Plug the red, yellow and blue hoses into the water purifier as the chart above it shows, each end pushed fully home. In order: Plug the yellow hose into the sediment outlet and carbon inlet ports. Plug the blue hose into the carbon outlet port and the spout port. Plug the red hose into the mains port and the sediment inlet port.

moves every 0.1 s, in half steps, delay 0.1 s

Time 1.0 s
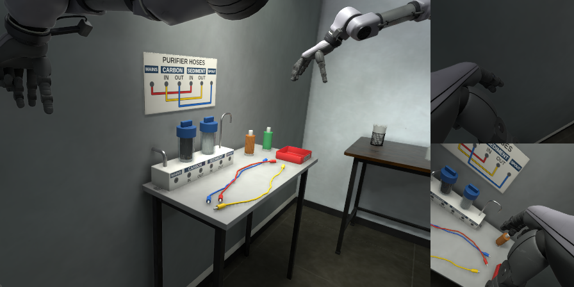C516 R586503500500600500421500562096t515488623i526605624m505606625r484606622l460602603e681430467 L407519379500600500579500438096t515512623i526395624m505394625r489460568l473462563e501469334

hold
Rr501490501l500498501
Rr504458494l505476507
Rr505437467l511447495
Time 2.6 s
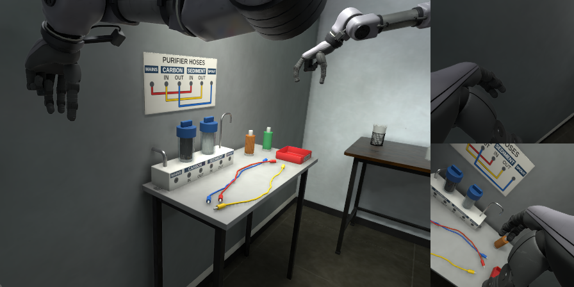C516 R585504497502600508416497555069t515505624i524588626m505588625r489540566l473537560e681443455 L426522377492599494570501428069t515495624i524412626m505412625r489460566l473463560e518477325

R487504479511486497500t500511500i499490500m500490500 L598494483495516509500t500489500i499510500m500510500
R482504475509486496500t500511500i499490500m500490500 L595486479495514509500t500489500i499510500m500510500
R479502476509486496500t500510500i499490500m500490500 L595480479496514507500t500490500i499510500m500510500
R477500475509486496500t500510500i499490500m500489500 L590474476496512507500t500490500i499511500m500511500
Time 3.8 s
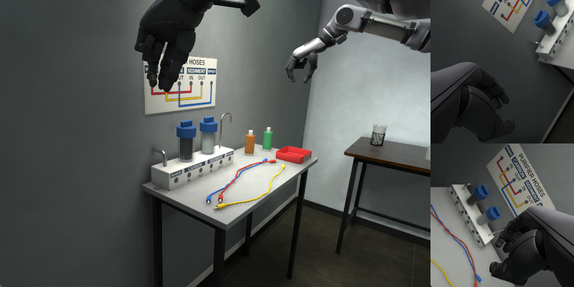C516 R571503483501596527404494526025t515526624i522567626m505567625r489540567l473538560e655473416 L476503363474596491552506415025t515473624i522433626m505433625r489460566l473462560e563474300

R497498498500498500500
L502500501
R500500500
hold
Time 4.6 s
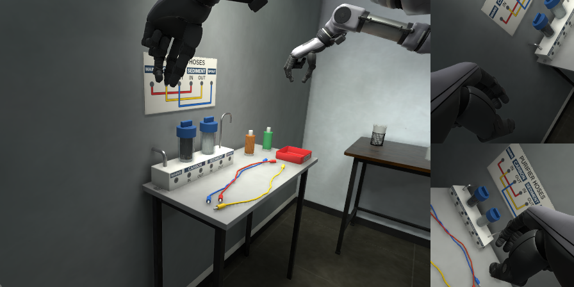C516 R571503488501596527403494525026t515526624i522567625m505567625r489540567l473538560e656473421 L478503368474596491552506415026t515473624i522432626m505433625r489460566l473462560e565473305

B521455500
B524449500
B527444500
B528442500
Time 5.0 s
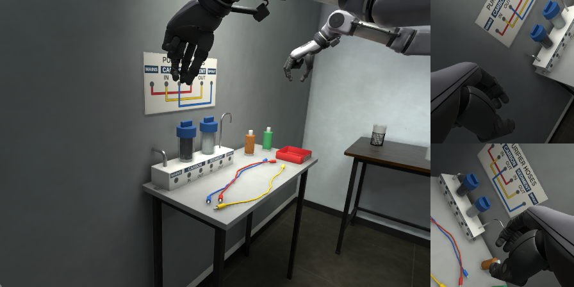C516 R577503511501596527403494525026t515526624i522567625m505567625r489540567l473538560e661473444 L484503391474596491552506415026t515473624i522432626m505433625r489460566l473462560e571473328

B526444500
B525447500
B522453500
B518462500
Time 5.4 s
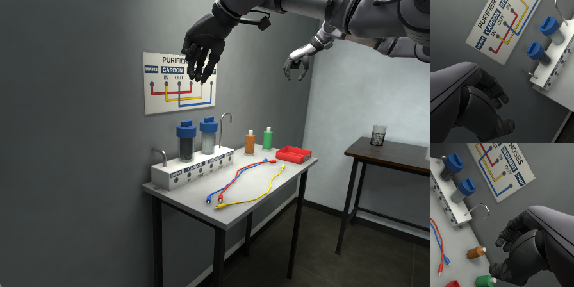C516 R583502537501596527403494525026t515526624i522567625m505567625r489540567l473538560e667473469 L489503417474596492552506415026t515473624i522432626m505433625r489460566l473462560e576474353

B513472500
B508483500
hold
hold
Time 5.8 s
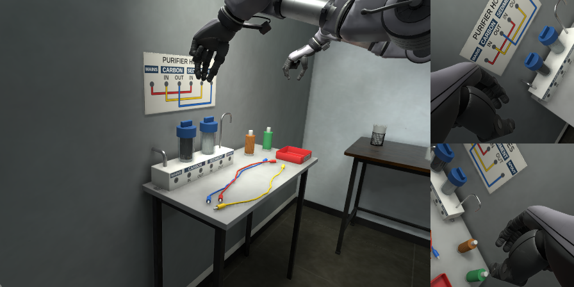C516 R585503546501596527403494525026t515526624i522567625m505567625r489540567l473538560e669473479 L491503426474596491552506415026t515473624i522432626m505433625r489460566l473462560e579474362

hold
hold
hold
hold
R500504500 L500504500
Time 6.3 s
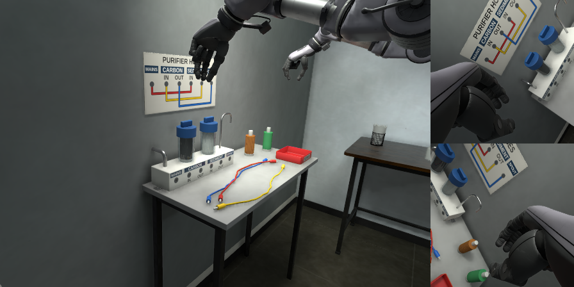C516 R584503545501596527403494525026t515526624i522567625m505567625r489540567l473538560e669473478 L491503425474596491552506415026t515473624i522432626m505433625r489460566l473462560e578474361

R500512500e500512500 L500512500e500512500
R500524500e500526500 L500524500e500526500
R500532500e501536503 L500532500e498536499
R500540500e500540500 L500540500e500540500
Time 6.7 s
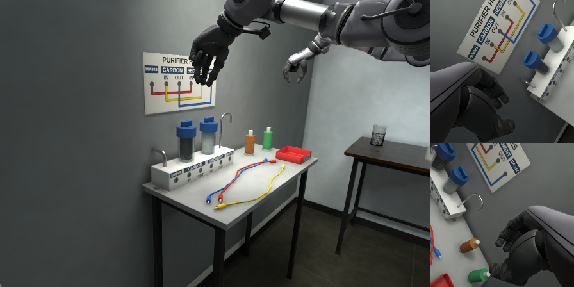C516 R584507545501596527403494525026t515526624i522567625m505567625r489540567l473538560e669478478 L491508425474596491552506415026t515473624i522432626m505433625r489460566l473462560e578478362

R500552500e499542497 L500552500e503542502
R500550500e499540497 L500550500e503540502
R500544500e499540497 L500544500e502540501
R500538500e500540500 L500538500e500540500
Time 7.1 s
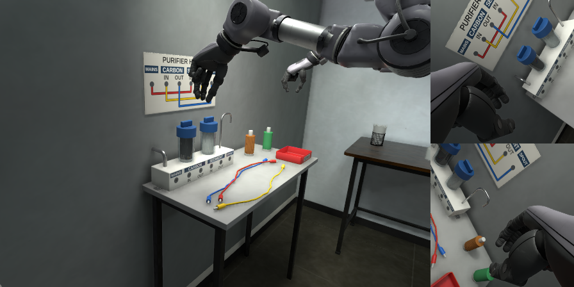C516 R585518545501596527403494525026t515526624i522567625m505567625r489540567l473538560e669487477 L491518425474596491552506415026t515473624i522432626m505433625r489460566l473462560e579487362

R500540500e500540500 L500540500e500540500
R500540500e500540500 L500540500e500540500
R500540500e500540500 L500540500e500540500
R500538500e500540500 L500540500e500540500
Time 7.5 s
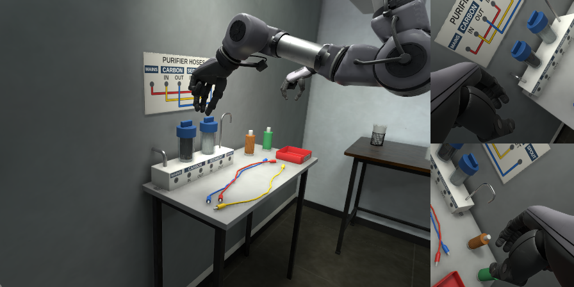C516 R584527545501596527403494525026t515526624i522567625m505567625r489540567l473538560e669496477 L491527425474596491552506415026t515473624i522432626m505433625r489460566l473462560e579496362

R500538500e500540500 L500538500e500540500
R500540500e500542500 L500540500e500540500
R500540500e500540500 L500540500e500540500
R500540500e500540500 L500540500e500540500
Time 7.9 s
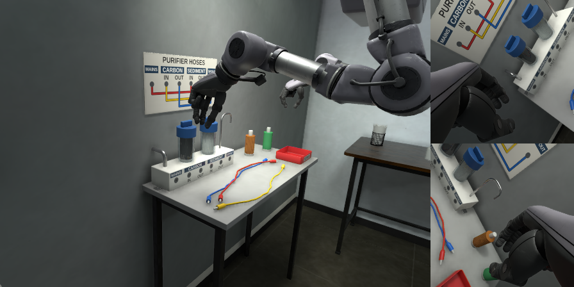C516 R585535545501596527403494525026t515526624i522567625m505567625r489540567l473538560e669504477 L491536425474596491552506415026t515473624i522432626m505433625r489460566l473462560e579505362

R500540500e500542500 L500540500e500542500
R500540500e500542500 L500540500e500542500
R500542500e500542500 L500540500e500542500
R500542500e500542500 L500540500e500542500
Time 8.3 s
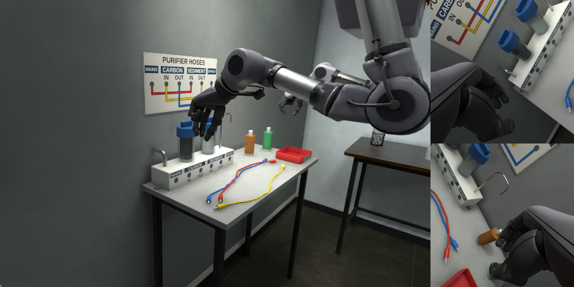C516 R585545545501596527403494525026t515526624i522567625m505567625r489540567l473538560e669513477 L491545425474596491552506415026t515473624i522432626m505433625r489460566l473462560e579514362

R500542500e500542500 L500542500e500542500
R500536500e501542503 L500538500e498542499
R500530500e501542505 L500530500e497542498
R500518500e501530505 L500518500e497530498
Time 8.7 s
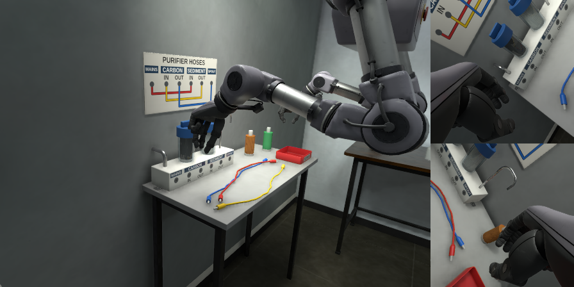C516 R585553545501596527403494525026t515526624i522567625m505567625r489540567l473538560e669522478 L491553425474596491552506415026t515473624i522432626m505433625r489460566l473462560e579523362

R500508500 L500508500
hold
R500502500
hold
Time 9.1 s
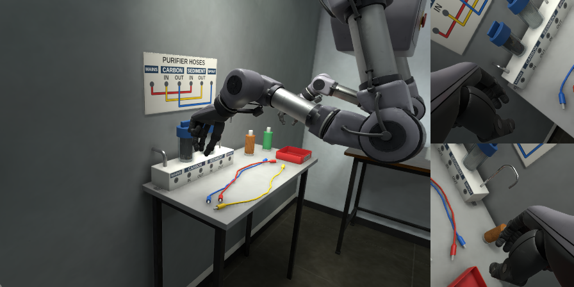C516 R585553545501596527403494525026t515526624i522567625m505567625r489540567l473538560e669524478 L491553425474596491552506415026t515473624i522432626m505433625r489460566l473462560e578524362

hold
R498512492t500501500 L507512504i500501500
R494526483 L517526507
R493540473 L527540509
R492552465 L532552512
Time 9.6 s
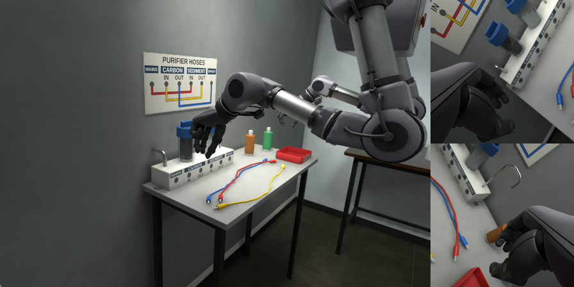C516 R584557543501596527403494525026t515527624i522567625m505567625r489540567l473538560e664525470 L494557426474596491552506415025t515473624i522433626m505433625r489460566l473462560e585525367

R490568457 L539568516
R489580452500502500500 L545580517
R489588452 L545588517
R489588459 L538588515
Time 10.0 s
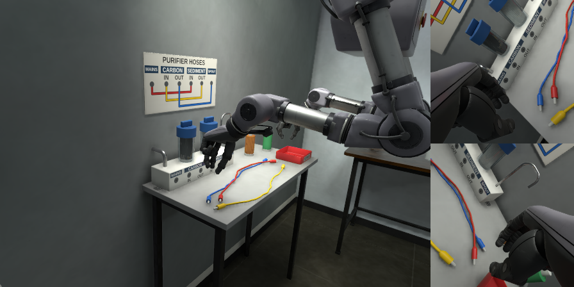C516 R581572533501596527404494526025t515527624i522567625m505567625r489540567l473538560e655524453 L502572430474596491552506415025t515473624i522433626m505433625r489460566l473462560e599523378

R491582472 L525582512
R495570485 L514570508
R495554493 L507552504
R496538495 L504538505
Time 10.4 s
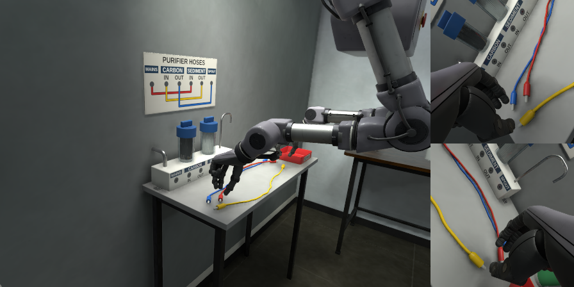C516 R580589528501596527404494526025t515527624i522567625m505567625r489540567l473538560e652524450 L507589432474596491552506415025t515473624i522433626m505433625r489460566l473462560e600523381

R498520496 L501520503
hold
hold
hold
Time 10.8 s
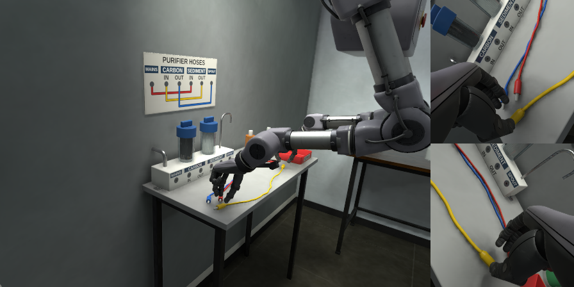C516 R580593527501596527404494526025t515527624i522567625m505567625r489540567l473538560e652524451 L508593432474596491552506415025t515473624i522433626m505433625r489460566l473462560e600523382

R498510496 L502512501
R495522493 L503524499500498500500
R497528494 L500528500
R499530497 L500530500
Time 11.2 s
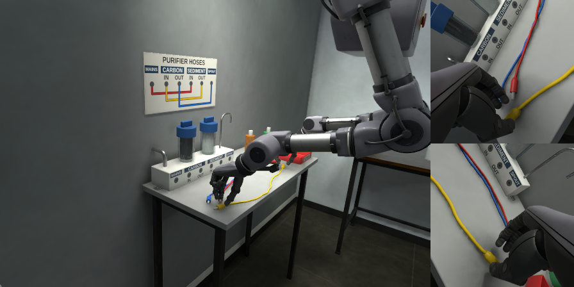C516 R579597526501596527404494526025t515527624i522567625m505567625r489540567l473538560e650524451 L508597432474596491552506415025t515473624i522433626m505433625r489460566l473462560e599523382

R500528500 L500526500
R500520500 L500518500
L500510500
R500508500
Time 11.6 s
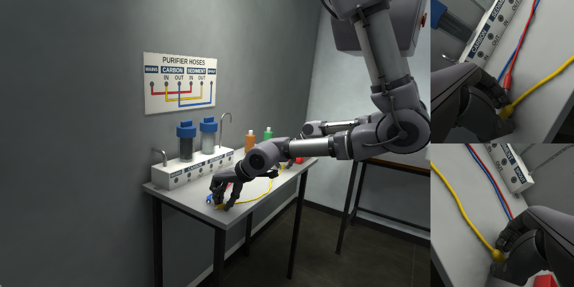C516 R579600526501596527404494526025t514527624i522567625m505567625r489540567l473538560e650525452 L508600432474596491552506415025t515473624i522434626m505433625r489460566l473462560e598524382

R500508500 Li500499500
Rt501499501
Rt501500501i500498500m500498500 Li500502500m500502500
Rt501504500i500495500m500495500 Lt500497501i500505500m500505500
Rt501505500m500495500 L500506500i499506500m500505500
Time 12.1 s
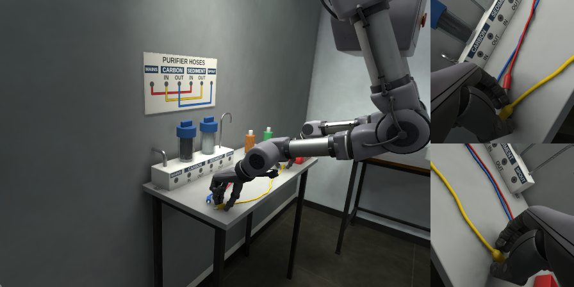C516 R579600526502596527404494526023t514527624i522565625m505565625r489540567l473538560e650525452 L508600433474596491553506415023t515473624i522435626m505435625r489460566l473462560e598524383

Ri500495500m500495500 Lt500495500i499506500m500505500
Rt501505500i500495500m500495500 Lt501494500i499506500m500505500
Rt501505500i499495500m500495500 Lt501493500i499506500m500505500
Rt501506500i499494500m500495500 Lt501494500i499507500m500505500
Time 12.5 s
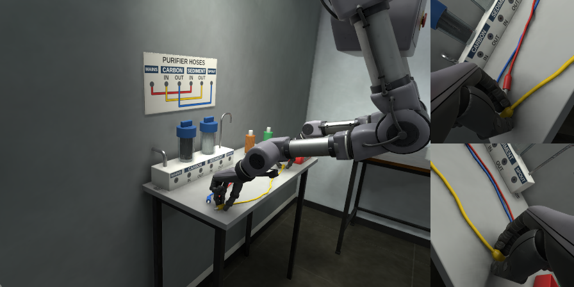C516 R579600526501596527404494526015t514529625i522560626m505559625r489540567l473538560e650525452 L508600433474596491552506415013t514470625i521442626m505442625r489460566l473462560e598524383

Rt501507500i499494500m500495500 Lt501498499i500501499m500505500
Rt501503500m500495500 Lm500506500
R503508499t502511497i499494498m500496498r500500499l500500499 Lt502487497i499509498m500504498l500500499
Rt504529488i499486493m500489493r500500497l500500497 Lt504470489i498518494m500511493r500500498l500500497
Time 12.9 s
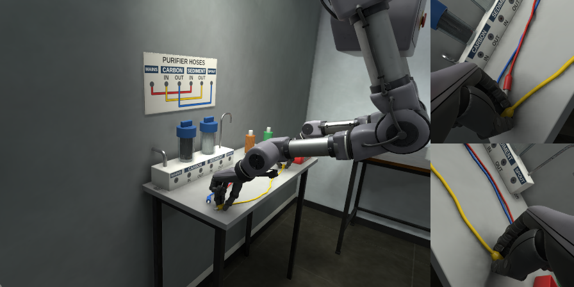C516 R578600526501596527404494526010t514530625i521557626m505555626r489540566l473538560e650525452 L508600433474596491552506415010t514470625i521443626m505446626r489460566l473462560e598524383

Rt507544477i498478489m500482488 Lt507455478i498525489m500518488r500500497
R504506498500498500500t508546473i498475487m500479486r500500497l500500497 Lt508452473i498527486m500520487r500500497l500500497
R505498499500492500500t508545474i498474487m500479487r500500497 L503500495501508498500r500500497
R504488498499484502500r500500497l500500498 L503494495501518498500i498528486r500500497l500500498
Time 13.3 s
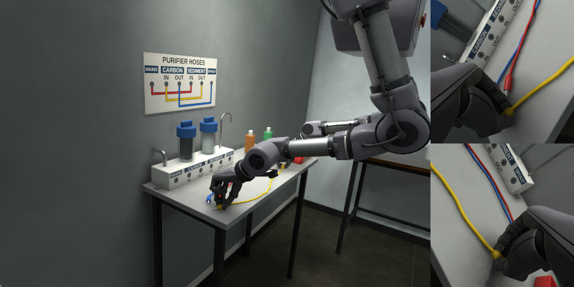C516 R579600526500596527403493524007t513534624i521557626m505555625r489540562l473538556e651525452 L508600433474596493551507414006t512467624i521445626m505446625r489460562l473462556e597524381

R495474497499474506500t508541477i498476488m500480488r500500497l500500498 L499482497503526499500t509456476i498526487m500519488r500500497l500500498
R481466496498468508500t506535484i498479491m500483491r500500497l500500498 L495470504504532500500t508463483i498522490m500516491r500499497l500500498
R462470489497466510500t507536482i498478490m500482490r500501497l500501498 L491470516504536500500t508461481i498524489m500516490r500499497l500499498
R446480482497466510500t507540479i498476489m500480488l500501498 L484476528504536500500t509457477i498526487m500518488l500499498
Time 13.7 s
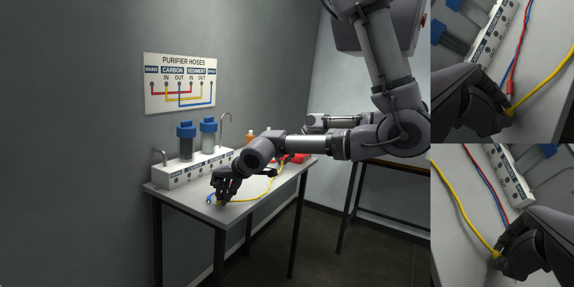C516 R575594524489596525401488503007t513534624i521557626m505555625r489540558l473538554e654525457 L507595434473596500530509405007t513467624i521444627m505446625r488459558l473462554e592525374

R435486480497466510500t506537482i498478490m500482489r500501498l500501498 L478480538505536499500t509454473i498528485m500520487r500499498l500499498
R430492480497466510500t507540478i498476488m500480487r500501498 L475488543505534499500
R429494479497466510500t508544475i498473487m500478486r500501499l500501499 L474492545505536499500r500499499l500499499
R432496478497466510500r500502499 L475496546504536500500r500499499
